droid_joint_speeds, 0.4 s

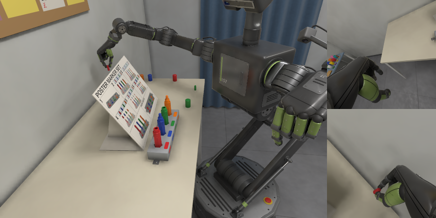R joints 106 76 -84 83 73 -79 28, 507 -537 201, 1 -1 -100, 92 -39 1, 1, tips 15 34 124, 16 55 126, 7 45 64, -10 41 57, -22 41 52. L joints 131 88 -80 109 98 -102 17, 340 429 301, 0 0 -100, -100 9 0, 27, tips 15 -17 125, 15 -75 125, 6 -44 74, -10 -41 66, -21 -39 59. Torso joints 280. Base. Camera 700 627 599, -34 -78 -53, -89 44 -8

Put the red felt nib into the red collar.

[0.37, -0.14, 0.21, 0.05, 0.32, -0.48, -0.39, 1.00, 0.000, 0.000, 0.000, 0.000, 0.000, 0.000, 0.000, 0.000, 0.000, 0.000, 0.005, -0.001, -0.001, 0.002, -0.001, 0.00, 0.00, 0.00, 0.00, 0.00, 0.00, 0.00, 0.72, 0.000, 0.000, 0.000, 0.000, 0.000, 0.000, 0.000, 0.000, 0.000, 0.000, 0.000, 0.000, 0.000, 0.000, 0.000, 0.000, 0.000, 0.000, 0.000]
